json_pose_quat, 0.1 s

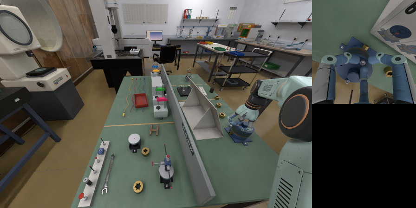R 459 -289 87, 0 0 -100, 99 11 0, 21, tips 0 -19 132, 16 9 132, -16 9 132. Base. Camera 68 207 571, 79 -3 -62, -3 -100 0
{"arm": {"position": [0.459, -0.289, 0.087], "rotation": [0.000, -0.668, -0.745, 0.000], "gripper": 0.021, "thumb": [0.000, -0.019, 0.132], "index": [0.016, 0.009, 0.132], "middle": [-0.016, 0.009, 0.132]}, "base": [0.000, 0.000, 0.000]}

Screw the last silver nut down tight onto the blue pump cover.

{"arm": {"position": [0.457, -0.290, 0.087], "rotation": [0.000, -0.590, -0.807, 0.000], "thumb": [0.000, -0.018, 0.132]}}
